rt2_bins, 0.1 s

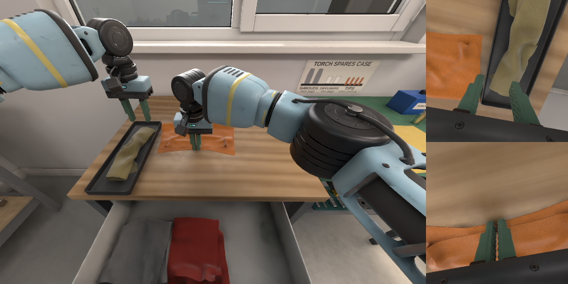R 616 57 794, 1 0 -100, 1 100 0, 5. L 650 233 890, 0 1 -100, 2 100 1, 39. Base. Head 0 42. Camera 247 0 1145, 74 0 -67, 0 -100 0

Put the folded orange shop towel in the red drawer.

0 127 128 130 128 123 128 245 128 128 128 128 128 128 164 128 128 128 128 128
